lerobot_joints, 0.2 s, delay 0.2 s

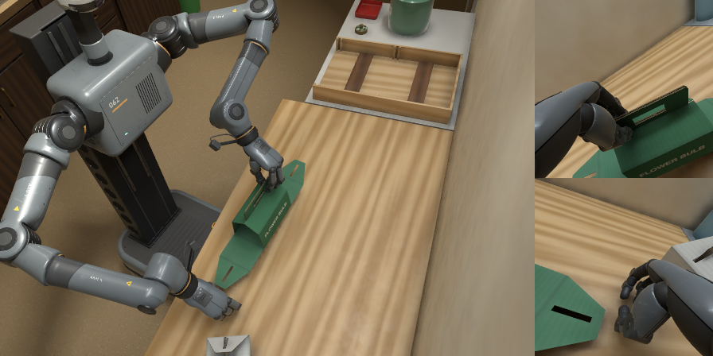R joints 28 74 -40 91 -104 42 -147, 581 -290 775, -4 30 -95, 99 -13 -8, 2, tips 18 33 107, 25 59 109, 6 44 75, -13 40 67. L joints 87 58 -92 126 44 -67 107, 545 3 914, 6 -17 -98, -100 -3 -5, 0, tips 17 -39 122, 24 -55 124, 6 -56 122, -14 -43 56. Torso joints 566. Base. Camera 1004 -581 1859, -39 50 -78, 85 52 -9
{"right_j1.pos": 27.5, "right_j2.pos": 74.3, "right_j3.pos": -39.5, "right_j4.pos": 90.8, "right_j5.pos": -104.2, "right_j6.pos": 42.0, "right_j7.pos": -147.1, "right_grip.pos": 2, "right_thumb_x.pos": 17.6, "right_thumb_y.pos": 33.0, "right_thumb_z.pos": 107.3, "right_index_x.pos": 25.1, "right_index_y.pos": 59.2, "right_index_z.pos": 108.7, "right_middle_x.pos": 5.6, "right_middle_y.pos": 43.7, "right_middle_z.pos": 74.8, "right_ring_x.pos": -13.1, "right_ring_y.pos": 40.4, "right_ring_z.pos": 67.0, "left_j1.pos": 87.5, "left_j2.pos": 57.7, "left_j3.pos": -91.6, "left_j4.pos": 126.3, "left_j5.pos": 44.1, "left_j6.pos": -66.6, "left_j7.pos": 107.0, "left_grip.pos": 0, "left_thumb_x.pos": 16.5, "left_thumb_y.pos": -39.1, "left_thumb_z.pos": 122.5, "left_index_x.pos": 24.2, "left_index_y.pos": -54.9, "left_index_z.pos": 124.3, "left_middle_x.pos": 5.6, "left_middle_y.pos": -55.7, "left_middle_z.pos": 122.5, "left_ring_x.pos": -13.6, "left_ring_y.pos": -43.0, "left_ring_z.pos": 56.2, "t1.pos": 566.0, "forward.pos": 0.0, "left.pos": 0.0, "turn_left.pos": 0.0}

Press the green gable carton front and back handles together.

{"right_j1.pos": 27.8, "right_j2.pos": 74.1, "right_j3.pos": -39.9, "right_j4.pos": 90.7, "right_j5.pos": -104.8, "right_j6.pos": 42.2, "right_j7.pos": -147.3, "right_grip.pos": 2, "right_thumb_x.pos": 17.4, "right_thumb_y.pos": 32.9, "right_thumb_z.pos": 107.3, "right_index_x.pos": 25.0, "right_index_y.pos": 59.7, "right_index_z.pos": 108.6, "right_middle_x.pos": 5.6, "right_middle_y.pos": 44.0, "right_middle_z.pos": 75.4, "right_ring_x.pos": -13.1, "right_ring_y.pos": 40.5, "right_ring_z.pos": 67.1, "left_j1.pos": 87.8, "left_j2.pos": 58.1, "left_j3.pos": -91.1, "left_j4.pos": 126.2, "left_j5.pos": 45.4, "left_j6.pos": -66.1, "left_j7.pos": 106.0, "left_grip.pos": 0, "left_thumb_x.pos": 18.6, "left_thumb_y.pos": -48.4, "left_thumb_z.pos": 119.3, "left_index_x.pos": 23.2, "left_index_y.pos": -48.3, "left_index_z.pos": 121.7, "left_middle_x.pos": 5.6, "left_middle_y.pos": -54.0, "left_middle_z.pos": 121.4, "left_ring_x.pos": -13.5, "left_ring_y.pos": -43.1, "left_ring_z.pos": 56.1, "t1.pos": 566.0, "forward.pos": 0.0, "left.pos": 0.0, "turn_left.pos": 0.0}
